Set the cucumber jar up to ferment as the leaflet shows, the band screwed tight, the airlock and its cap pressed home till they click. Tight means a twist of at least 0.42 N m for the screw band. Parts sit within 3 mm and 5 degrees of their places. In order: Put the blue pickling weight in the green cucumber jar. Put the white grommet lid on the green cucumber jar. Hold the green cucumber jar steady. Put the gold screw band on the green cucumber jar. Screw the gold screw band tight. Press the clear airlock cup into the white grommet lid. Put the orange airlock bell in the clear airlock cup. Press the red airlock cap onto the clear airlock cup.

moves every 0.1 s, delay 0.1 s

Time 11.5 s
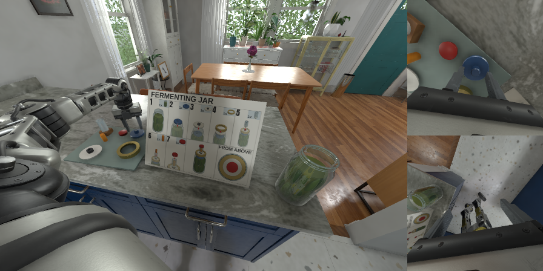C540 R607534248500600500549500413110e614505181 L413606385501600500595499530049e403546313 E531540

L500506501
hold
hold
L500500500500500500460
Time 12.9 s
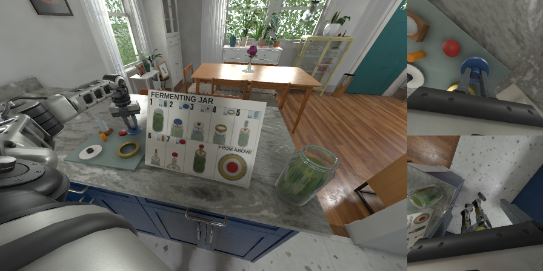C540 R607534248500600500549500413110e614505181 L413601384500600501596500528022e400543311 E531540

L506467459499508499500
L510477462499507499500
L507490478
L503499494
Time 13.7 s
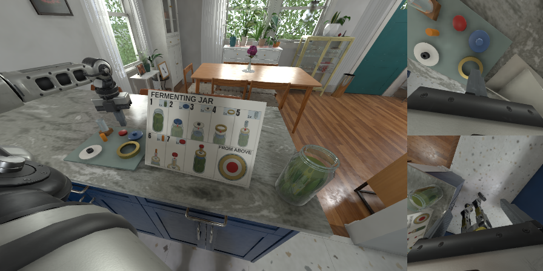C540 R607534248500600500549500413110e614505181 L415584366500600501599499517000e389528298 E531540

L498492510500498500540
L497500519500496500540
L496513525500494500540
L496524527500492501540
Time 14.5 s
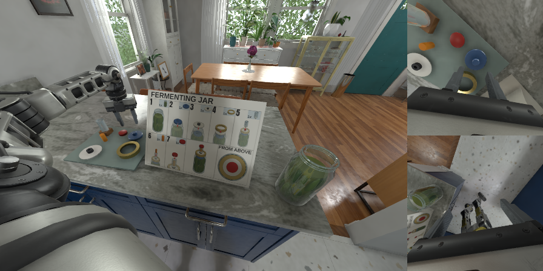C540 R607534248500600500549500413110e614505181 L413593380500600500595500530050e398541309 E531540

hold
hold
L500500500
hold
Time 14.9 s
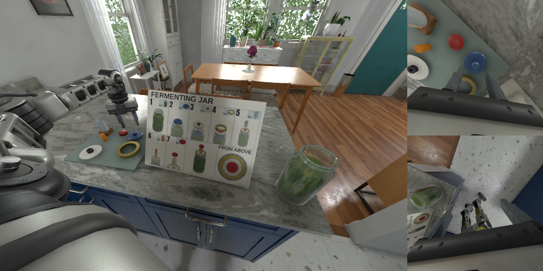C540 R607534248500600500549500413110e614505181 L413596381500600500595500531050e399542310 E531540

hold
L500509500
L500518501499500500500
L500522501
L500522500
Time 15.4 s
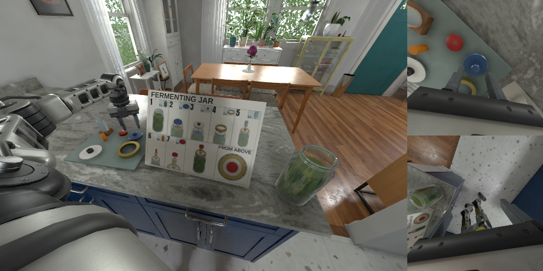C540 R607534248500600500549500413110e614505181 L413601381500600500595500531050e399543310 E531540

L500518500
L500513500
L500507500
L500503500
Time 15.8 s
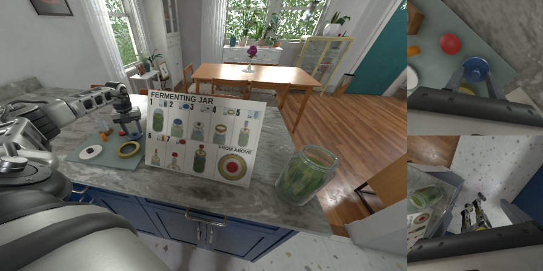C540 R607534248500600500549500413110e614505181 L413608381500600499595500531050e400545310 E531540

L500501500
L500501500500500500460
L500501500500500500460
L500500500500500500468
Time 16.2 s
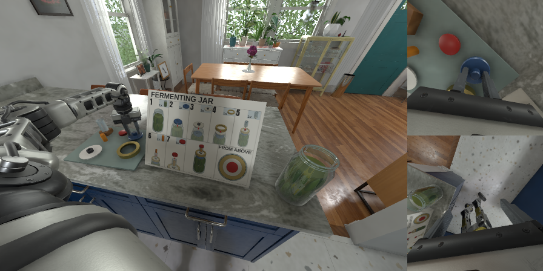C540 R607534248500600500549500413110e614505181 L413608381500600500595500531021e400546310 E531540

hold
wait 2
L499488498
L499475494500502500500
L499463484500504500500
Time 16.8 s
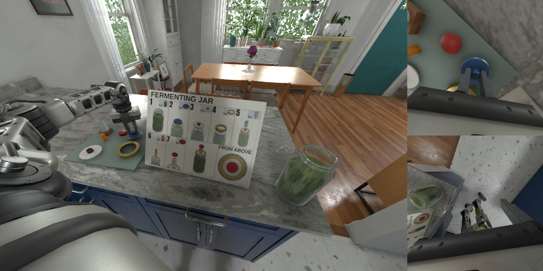C540 R607534248500600500549500413110e614505181 L412605380500600500595500531021e400545310 E531540

L500458474500505500500
L504459466500506500500
L509463461500507500500
L515468458499509500500
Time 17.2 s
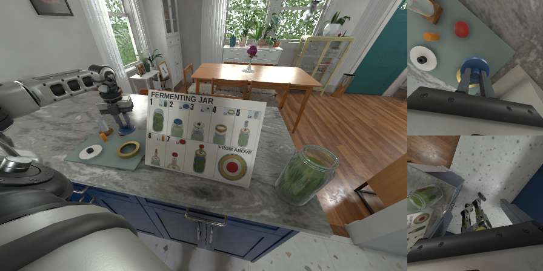C540 R607534248500600500549500413110e614505181 L414588368499600500597500523021e392532302 E531540

L520471457499509500500
L526474459499510499500
L530476460499511499500
L533478462499511500500e496492487
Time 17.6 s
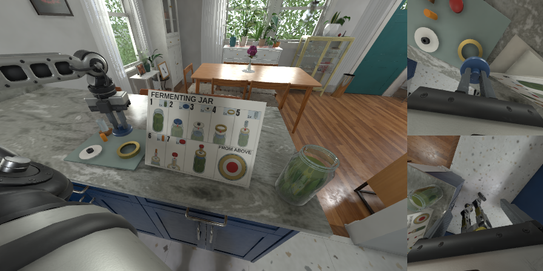C540 R607534248500600500549500413110e614505181 L423576351499600500600501509021e386517290 E531540

L536480464499511500500
L540481466500512499500
L542483468500513499500
L544484470499513500500
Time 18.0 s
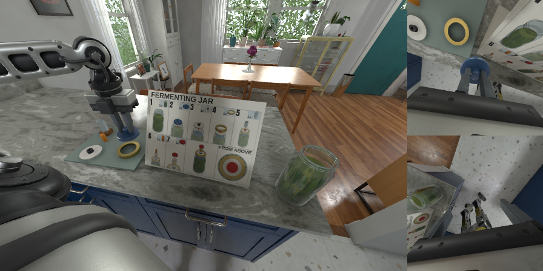C540 R607534248500600500549500413110e614505181 L439568335499600500600501491021e385515286 E531540

L544486473499513500500
L537490479499511499500
L528493485499508499500
L524494488500506499500e524534533
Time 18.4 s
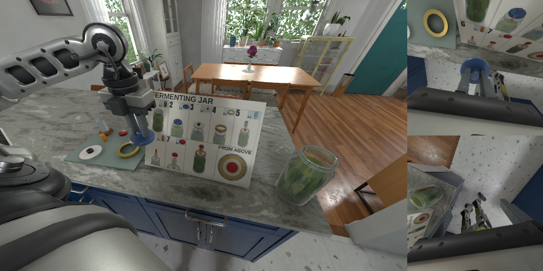C540 R607534248500600500549500413110e614505181 L455563325499600500597501474021e390528299 E531540

Re500501500 L524493489500506500500e523517527
L527493488500507500500e525503527
L531492487500509500500e527496527
Re499498499 L533492487500510500500e531493527
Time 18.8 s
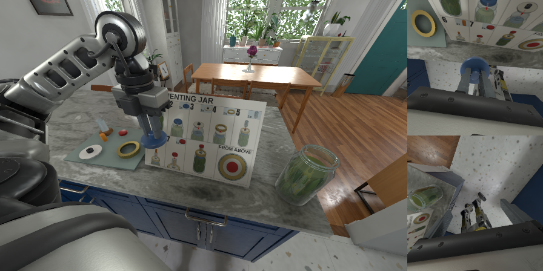C540 R607534248500600500549500413110e614505181 L465560320499600500594500466021e401536312 E531540

L539491485500511500500e539491530
L546490484500512499500e549488531
Re500500500 L551490484500513499500e551479526
L552491484499514500500e550473520
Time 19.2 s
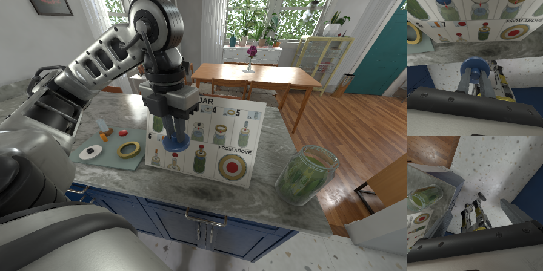C540 R607534248500600500549500413110e614505180 L484556313499600500586501449021e418533325 E531540

L552490486499514500500e550468513
L553490488500513499500e548466507
L553491490500513499500e546465501
L554492492500513499500e548473498
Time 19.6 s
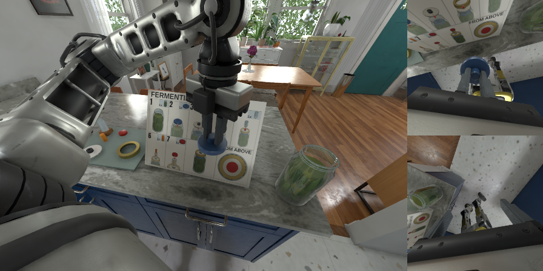C540 R607534248500600500549500413110e614505181 L507552307498600500574501433021e440519331 E531540

L554492494500512499500e550484496
L555493495500512499500e548483492
L555493496500511499500e547484488
L555493498500511498500e547491486
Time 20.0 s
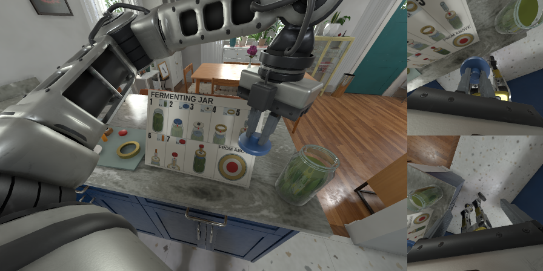C540 R607534248500600500549500413110e614505181 L530549305498600500561502421021e462509329 E531540

L555495500499511499500e547498484
L555496502499510499500
L555499505500509499500
L554502507500508499500
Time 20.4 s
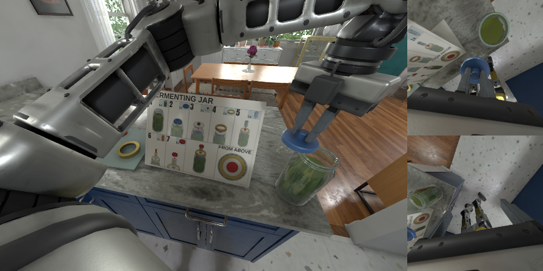C540 R607534248500600500549500413110e614505181 L554547304498600500548501412021e483506322 E531540

L550509509500507499500
L544517511500506499500
L529522509500504499500
L514522506500503499500
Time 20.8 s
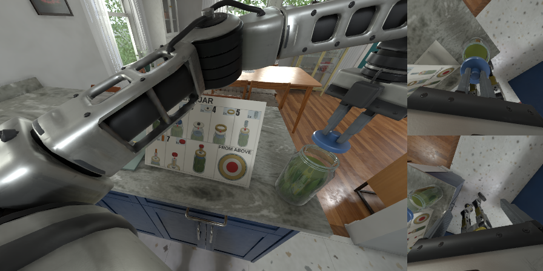C540 R607534248500600500549500413110e614505181 L574552308498600500539501408021e503510310 E531540

L505515504
hold
hold
hold
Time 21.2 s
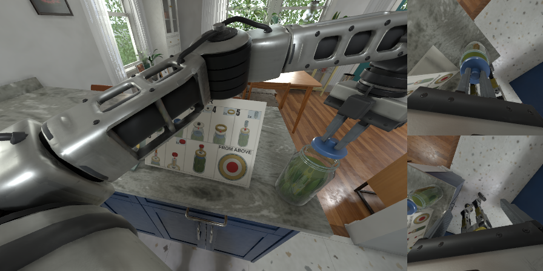C540 R607534248500600500549500413110e614505181 L576557309499600501538501407021e506513308 E531540

hold
L499503501499500499500
L499508502
L499513502
L500517501
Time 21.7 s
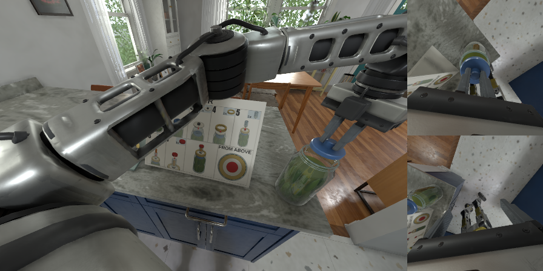C540 R607534248500600500549500413110e614505181 L576558309500600500538500407021e505514309 E531540

L500520500
L500522500
L500521500
L500519500
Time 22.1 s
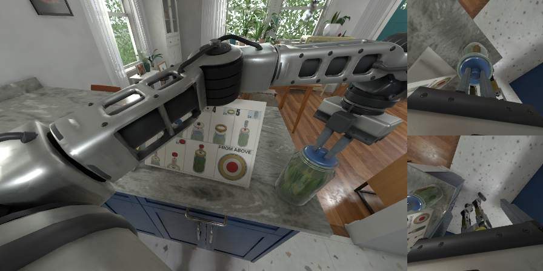C540 R607534248500600500549500413110e614505181 L576567310500600500538500407021e504519311 E531540

L500514500
L500509500
L500505500
L500503500500500500512
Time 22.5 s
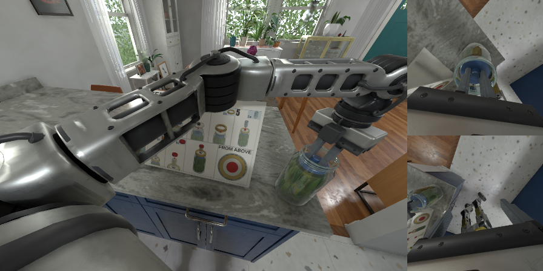C540 R607534248500600500549500413110e614505181 L576574310500600500538500407021e504522312 E531540

L500502500
hold
hold
hold
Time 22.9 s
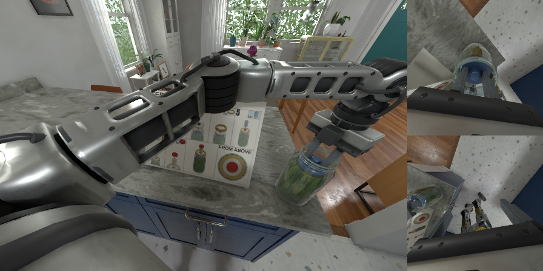C540 R607534248500600500549500413110e614505181 L576575310500600500538500407033e504522312 E531540

hold
L500489500
L499477500
L495468500500499499500
L487466501500497500500
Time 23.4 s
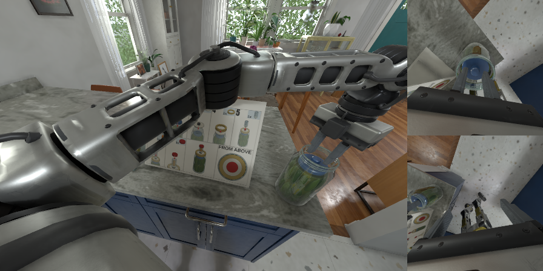C540 R607534248500600500549500413110e614505181 L576568310500600500538500407033e504520312 E531540

L473467504500494500500
L461470506500493500500
L452478507500491500500
L448485506499490500500e452489524
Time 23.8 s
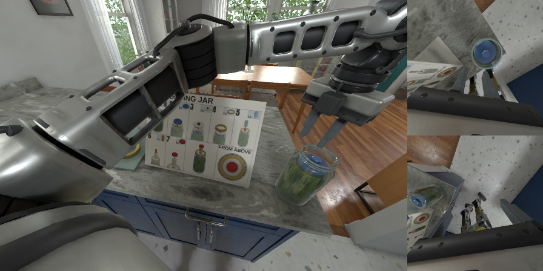C540 R607534248500600500549500413110e614505181 L563555312500600500546500411033e494512318 E531540

L446491507499489501500e449492521
L445496507499489501504
L445500506500488501500
L445502507500487501500
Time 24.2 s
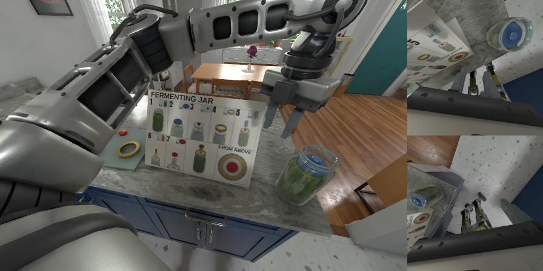C540 R607534248500600500549500413110e614505181 L539551314501600500560499420037e472509327 E531540

L445504507499486501500
L446506507499485500505
L446508507500485500500e445506498
L446509508500484501500
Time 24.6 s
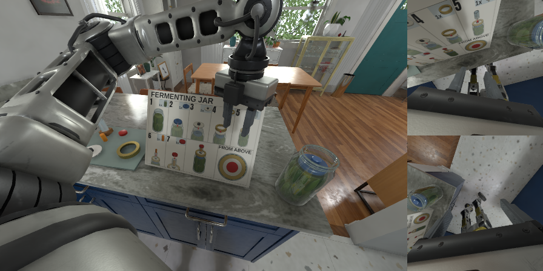C540 R607534248500600500549500413110e614505181 L516553317501600500575499434042e449512331 E531540

L446509508499484501500
L446510508499484501505
L447511508499483501500
L447511509500483501500
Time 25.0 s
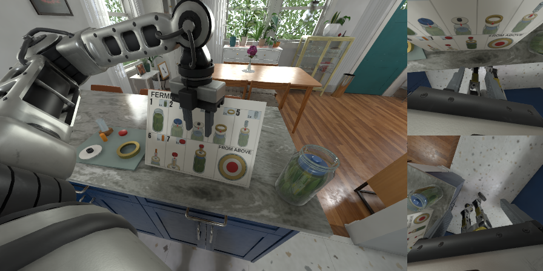C540 R607534248500600500549500413110e614505181 L493557321501600500589499454047e425517326 E531540

L447511509500483500500
L448511509500483500503
L448512510500483501500
L448512510500483501500
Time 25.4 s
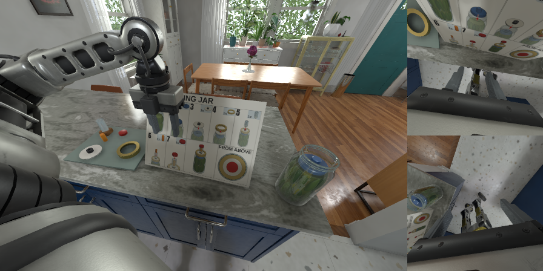C540 R607534248500600500549500413110e614505181 L470562325501600500598499478050e403525314 E531540

L448512510500483500500
L448512511500483500500
L448511512500484501500
L449511512500484501500e483514464
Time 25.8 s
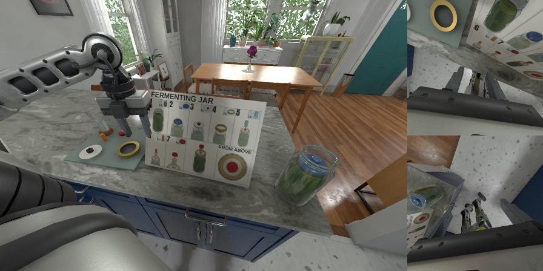C540 R607534248500600500549500413110e614505181 L447567330501600500600499504050e388532296 E531540

L449512513500484501500e486514467
L449513513500485500500e490508471
L449512514500486500500e492502474
L448512514501486501500
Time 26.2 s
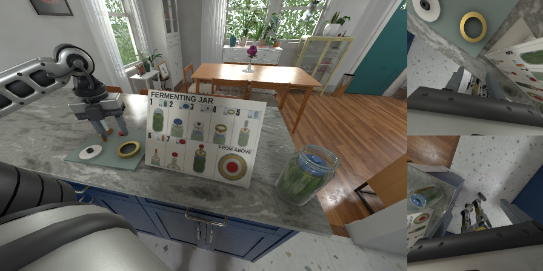C540 R607534248500600500549500413110e614505181 L428572334501600500597499524050e382537282 E531540

L449512515501486501500
L450513516500487501500
L450513517500488501500
L451514518501488500500e500501500
